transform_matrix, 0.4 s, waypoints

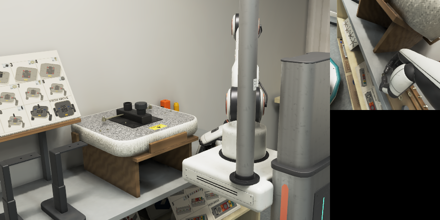R 413 -228 10, 3 2 -100, 77 63 3, 0, tips 25 50 155, 26 81 157, 9 63 92, -14 58 83, -31 58 75. Base. Camera -692 1026 748, 72 -64 -27, -67 -74 -3
matrix: -0.634 0.773 0.029 0.413 0.773 0.634 0.020 -0.228 -0.003 0.035 -0.999 0.010; gripper: 0.000; thumb: 0.025 0.050 0.155; index: 0.026 0.081 0.157; middle: 0.009 0.063 0.092; ring: -0.014 0.058 0.083; little: -0.031 0.058 0.075
base: 0.000 0.000 0.000

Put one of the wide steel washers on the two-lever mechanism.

matrix: -0.634 0.773 0.028 0.420 0.773 0.634 0.021 -0.252 -0.001 0.034 -0.999 0.068; thumb: 0.025 0.055 0.153; index: 0.027 0.078 0.155; middle: 0.009 0.063 0.091; ring: -0.015 0.059 0.082; little: -0.030 0.058 0.075
